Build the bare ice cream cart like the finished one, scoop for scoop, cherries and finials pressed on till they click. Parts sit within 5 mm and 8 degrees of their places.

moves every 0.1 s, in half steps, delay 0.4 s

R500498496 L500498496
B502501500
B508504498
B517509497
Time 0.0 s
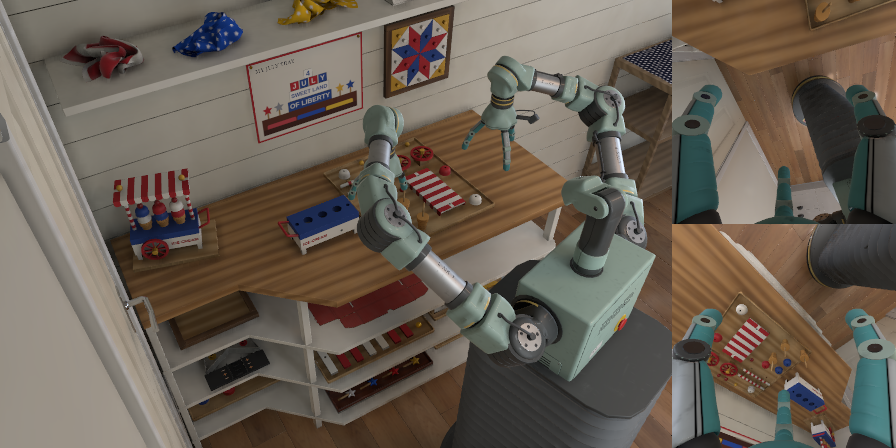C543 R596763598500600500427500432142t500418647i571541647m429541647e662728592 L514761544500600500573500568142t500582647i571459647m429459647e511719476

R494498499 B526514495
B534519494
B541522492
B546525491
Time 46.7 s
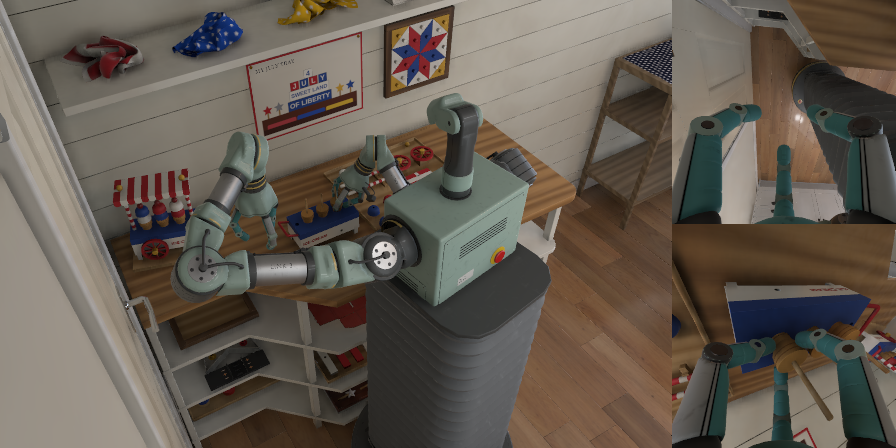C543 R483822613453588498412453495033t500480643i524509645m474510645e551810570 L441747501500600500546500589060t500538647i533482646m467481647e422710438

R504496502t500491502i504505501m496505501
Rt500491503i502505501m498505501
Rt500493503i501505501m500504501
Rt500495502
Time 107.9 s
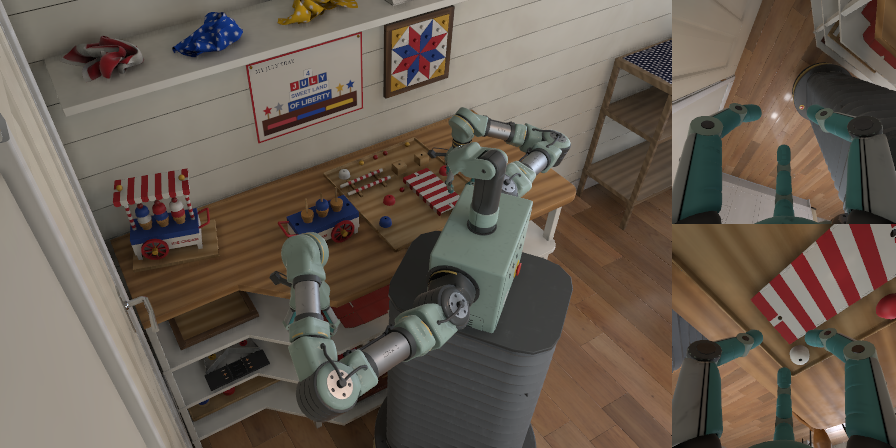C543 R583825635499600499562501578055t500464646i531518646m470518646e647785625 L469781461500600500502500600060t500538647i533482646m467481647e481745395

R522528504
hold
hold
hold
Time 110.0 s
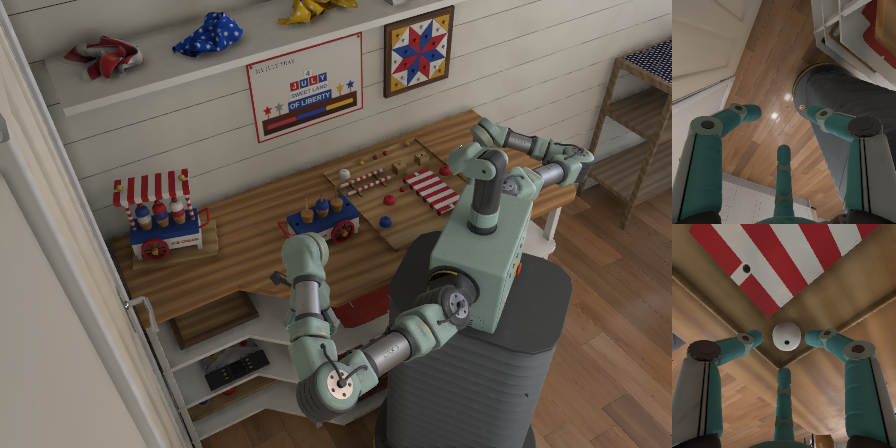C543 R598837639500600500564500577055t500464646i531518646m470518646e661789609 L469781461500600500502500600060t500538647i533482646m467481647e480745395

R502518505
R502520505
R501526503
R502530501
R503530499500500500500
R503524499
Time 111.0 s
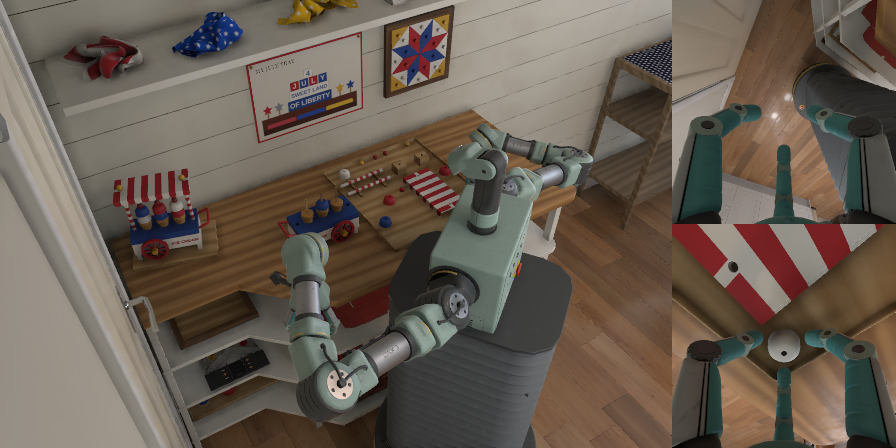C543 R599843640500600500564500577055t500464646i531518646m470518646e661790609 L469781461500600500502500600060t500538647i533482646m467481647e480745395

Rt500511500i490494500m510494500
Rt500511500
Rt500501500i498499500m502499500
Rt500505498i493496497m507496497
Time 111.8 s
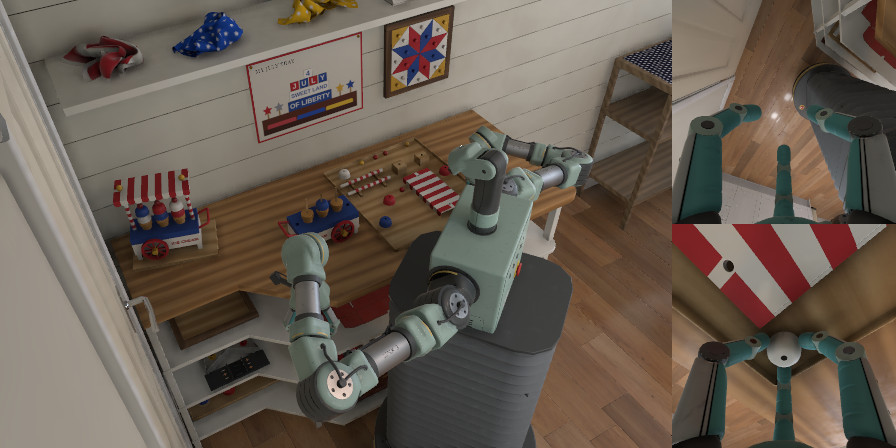C543 R599845640500600500564500577040t500472646i524514646m476514647e661791608 L469781461500600500502500600060t500538647i533482646m467481647e480745395

R501476498e498496504
R499452497500502500500e495486511
R483420494500512500500e486478526
R461402489500522500500e469470547
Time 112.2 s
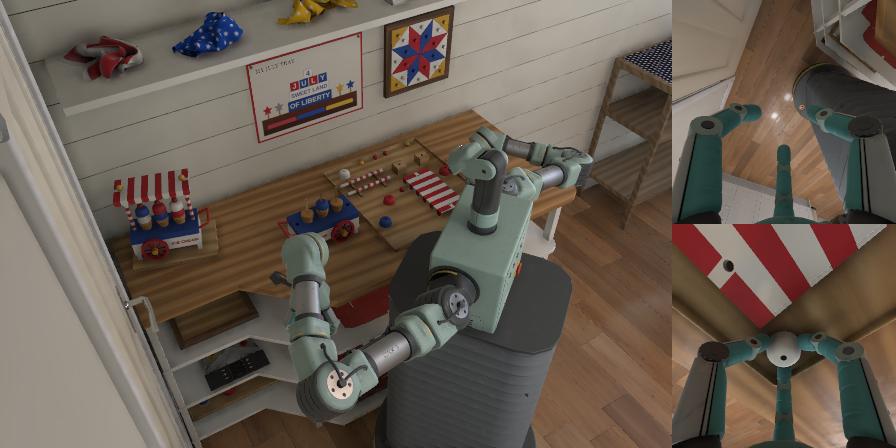C543 R599845640500600500564500577035t500474646i522513645m479513645e661791608 L469781461500600500502500600060t500538647i533482646m467481647e480745395

R432396484500530500500
R409402478500534500500e428454588
R389414473498536499500
R380424469498538499500
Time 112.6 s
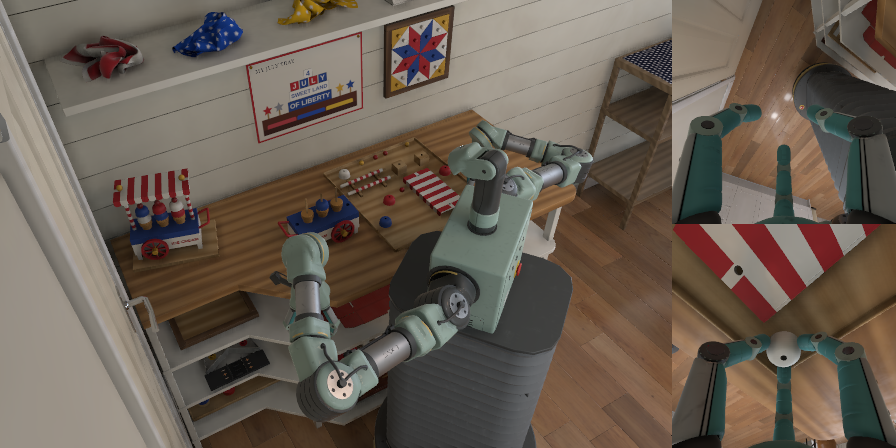C543 R598838640500600500566500575035t500474646i522513645m479513645e661790609 L469781461500600500502500600060t500538647i533482646m467481647e480745395

R375432466500538500500
R372438467500538500500
R368444466500538500500
R366448465500538500500
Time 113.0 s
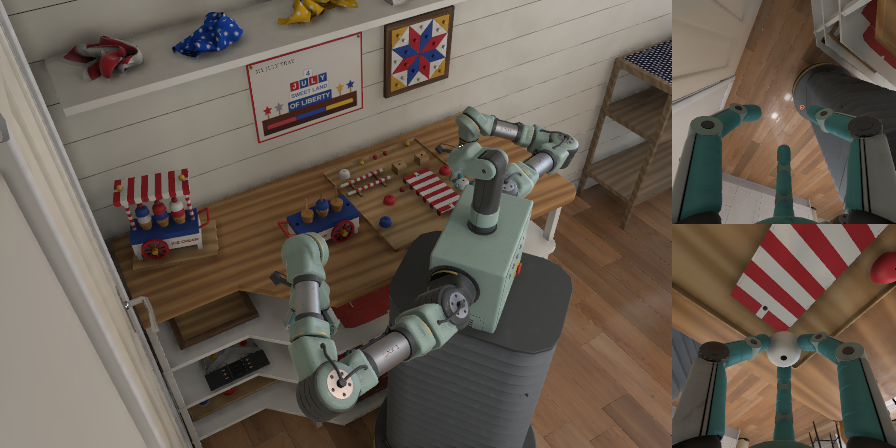C543 R584824637500600500578500563035t500474646i522513645m479513645e652784621 L469781461500600500502500600060t500538647i533482646m467481647e480745395

R366452465500538500500
R365454464500538500500
R364458466500538500500
R362460465501538503500
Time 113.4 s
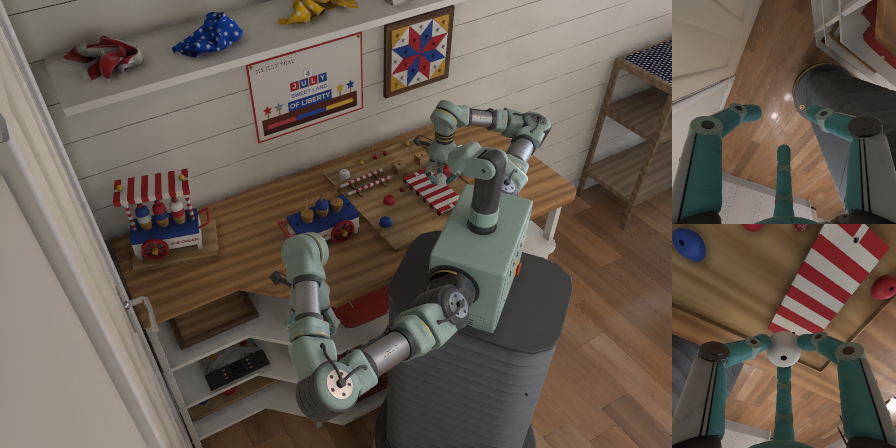C543 R564815633501600500589500546035t500474646i522513645m479513645e634775636 L469781461500600500502500600060t500538647i533482646m467481647e481745395

R362464465501538503500
R360464464501538503500e351442504
R360466464499538502500e349450494
R360468464499538502500e353454485
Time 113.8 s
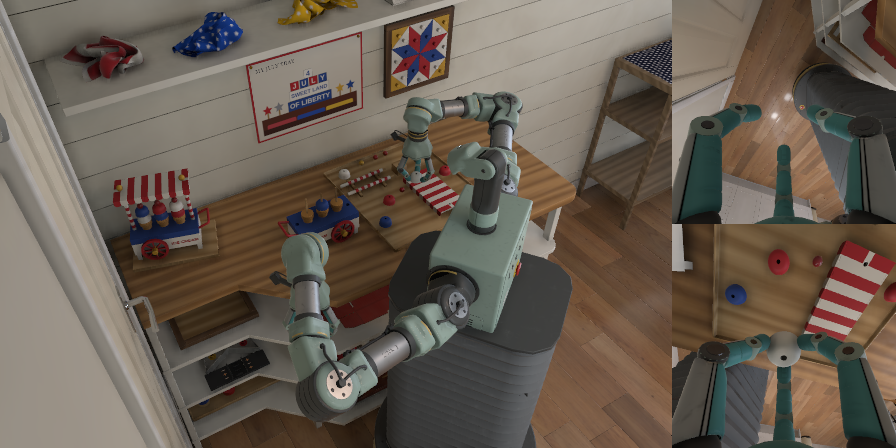C543 R543808628501600500596499528035t500474646i522513645m479513645e612761645 L469781461500600500502500600060t500538647i533482646m467481647e481745395

R360470464499538502500
R362472465500538500500
R363476463502536501500
R366478465502536501500
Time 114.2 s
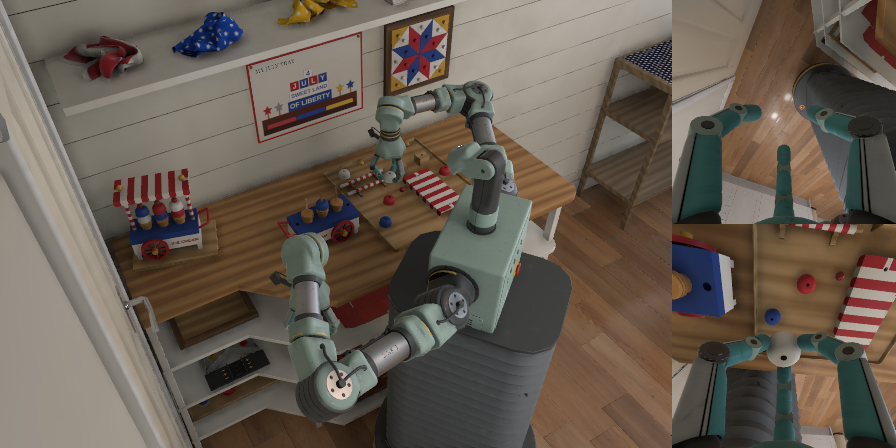C543 R521803623501600500600499508035t500474646i522513645m479513645e590752646 L469781461500600500502500600060t500538647i533482646m467481647e481745395

R378482468501532503500
R395486474499528502500
R421492479499522502500
R445498486499516502500
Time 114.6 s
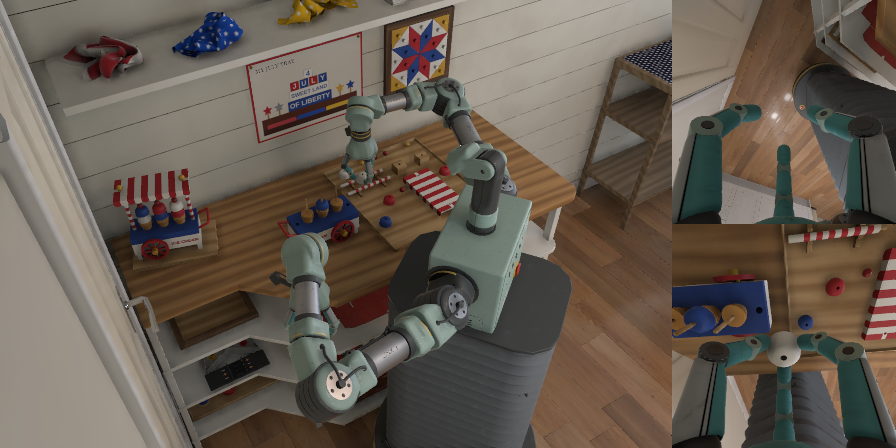C543 R500799618501600500599499488035t500474646i522513645m479513645e568746642 L469781461500600500502500600060t500538647i533482646m467481647e481745395

R468500492
hold
R496500498502502501500
hold
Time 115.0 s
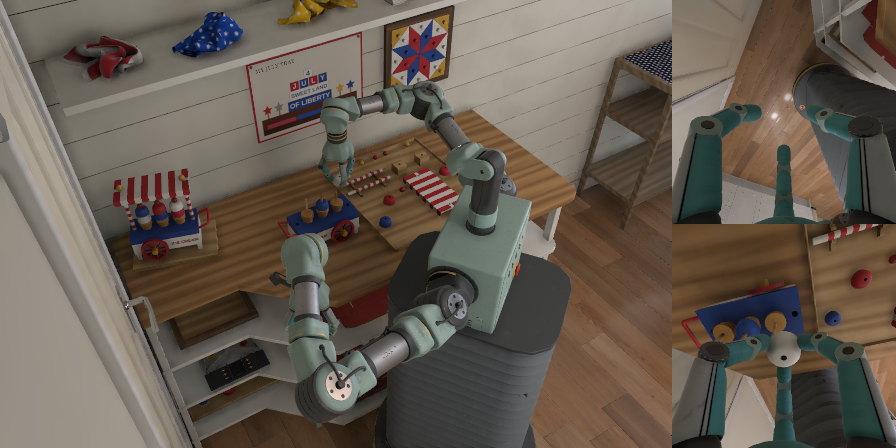C543 R484798613501600499597499474035t500474646i522513645m479513645e551744636 L469781461500600500502500600060t500538647i533482646m467481647e481745395

hold
hold
hold
hold
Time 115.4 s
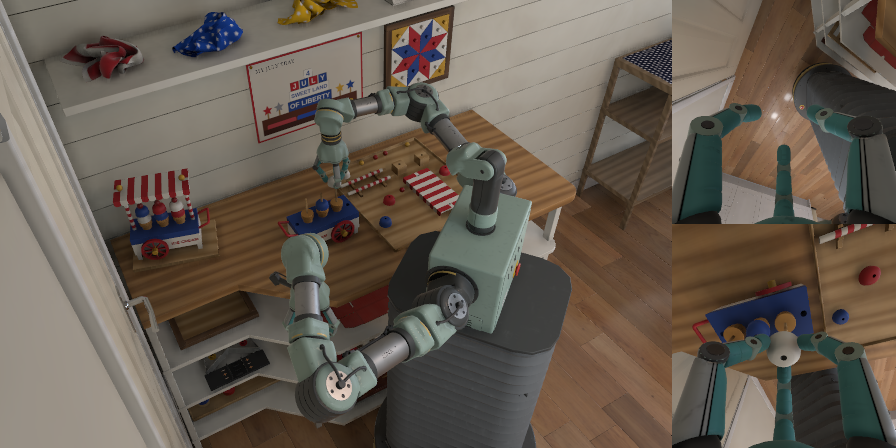C543 R480798613500600500596499471035t500474646i522513645m479513645e548745634 L469781461500600500502500600060t500538647i533482646m467481647e481745395

R505496503
hold
hold
hold
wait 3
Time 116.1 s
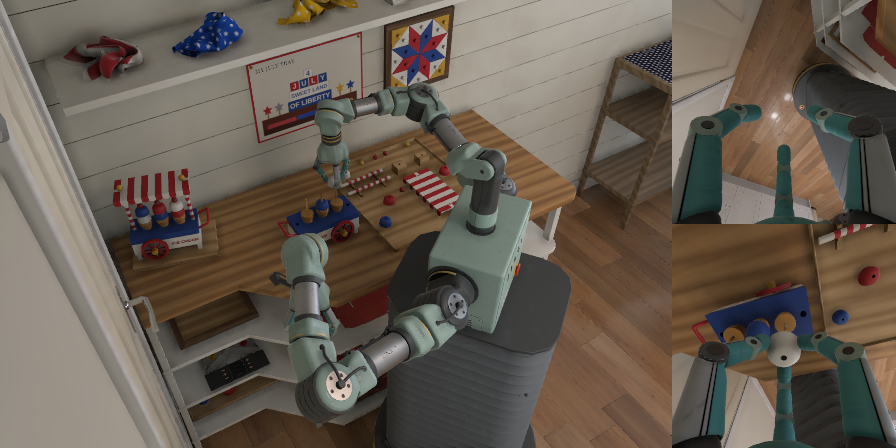C543 R480798613501600500596500471035t500474646i522513645m479513645e548745634 L469781461500600500502500600060t500538647i533482646m467481647e481745395

hold
R504506500
R507514499
R507522499i486491494
R507526499
R504530500501500503500
R503536499
R503546499
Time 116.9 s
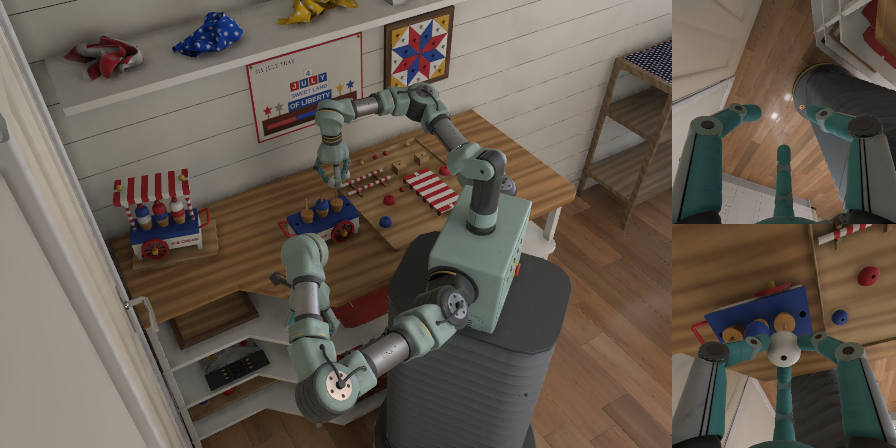C543 R481799613501600500596499471035t500474646i522513645m479513645e548745634 L469781461500600500502500600060t500538647i533482646m467481647e481745395

R503556499
R502558501
R502556501
R502544501
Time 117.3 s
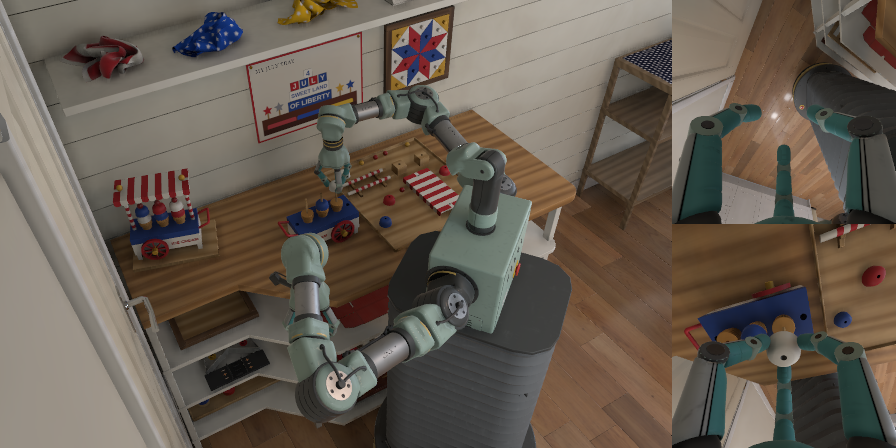C543 R481803613500600500596500471035t500474646i522512646m479513645e548748635 L469781461500600500502500600060t500538647i533482646m467481647e481745395

R503530499t500509497i489493496m510494496
R504516500t500503499i496498499m504498499
Rt500499500i501500500m499500500
Rt500498500i502501500m498501500
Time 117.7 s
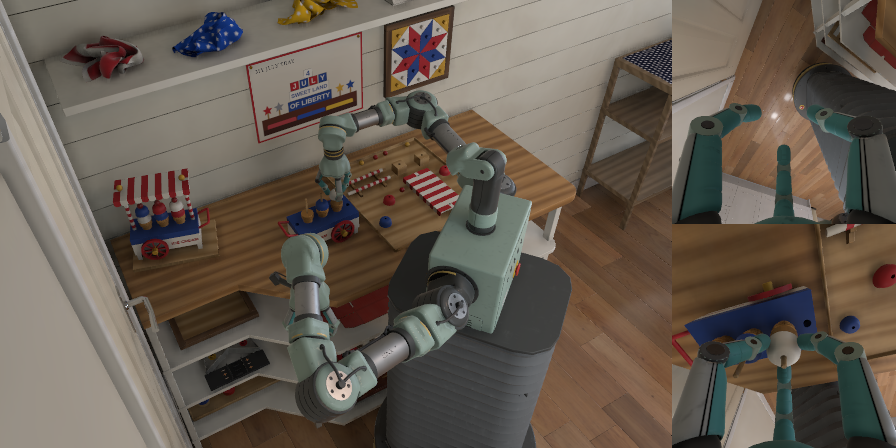C543 R481812613500600501596500471035t500474646i522512646m479513645e548753637 L469781461500600500502500600060t500538647i533482646m467481647e481745395

Rt500497500i503501500m497502500
Ri502501500
hold
Rt500499500i502502500m498501500
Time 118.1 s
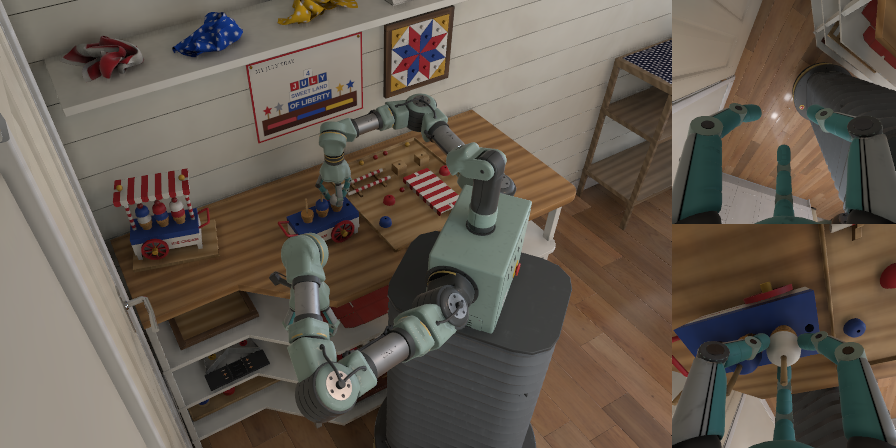C543 R481816613500600501596501471037t500473646i523513646m478513646e548756637 L469781461500600500502500600060t500538647i533482646m467481647e481745395

Rt500498500m497501500
Rt500498501m497501501
hold
Ri501501501
hold
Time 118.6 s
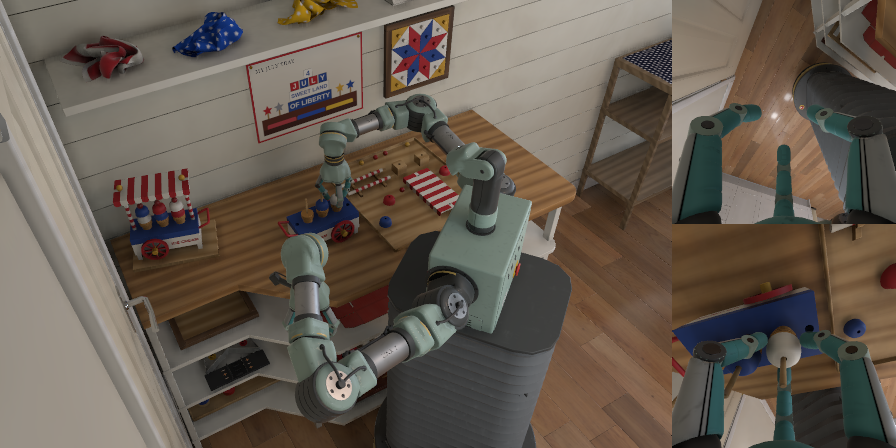C543 R481816613500600501596501471043t500470646i526514646m475515646e548756637 L469781461500600500502500600060t500538647i533482646m467481647e481745395

hold
R503476499
R503454499
R501430498
R504420500
R510426507500502500500
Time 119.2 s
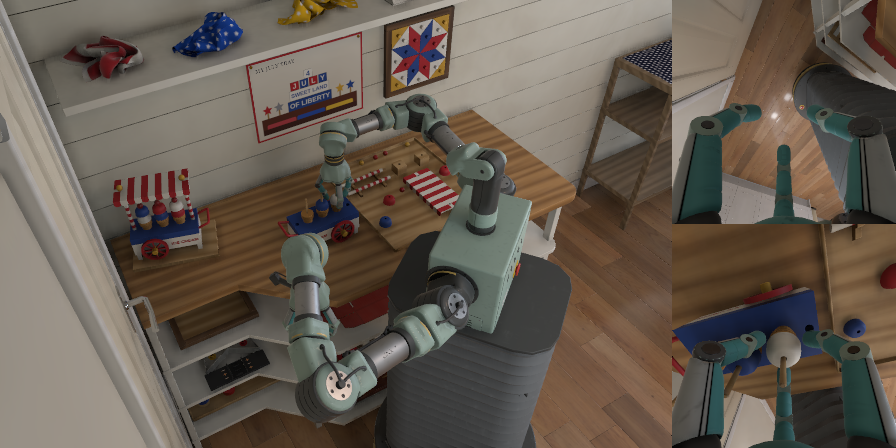C543 R481816613500600501596501471049t500468647i528517647m472516647e548756637 L469781461500600500502500600060t500538647i533482646m467481647e481745395

R524440515500508500500t500499500
R551464537498518499500
R580482557498528499500
R605500573498538499500
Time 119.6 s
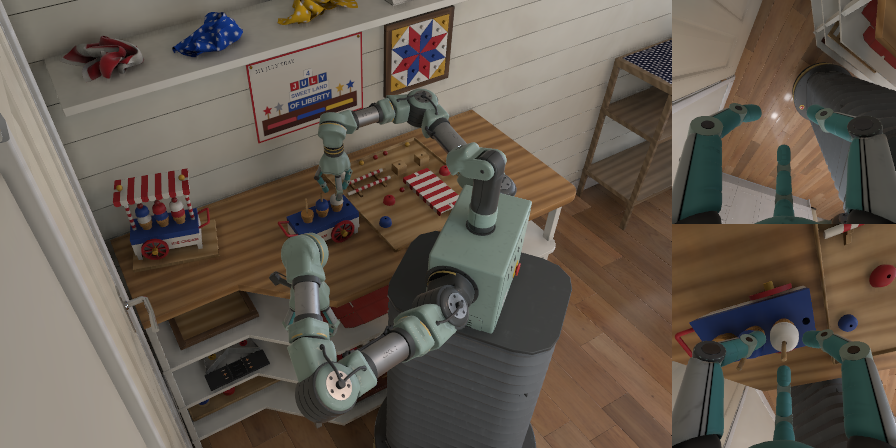C543 R481807613499600501596501471049t500468647i528517647m472516647e548751636 L469781461500600500502500600060t500538647i533482646m467481647e481745395

R618510583500542500500
R623518586500544500500
R623522586501544498500
R623524583501544498500
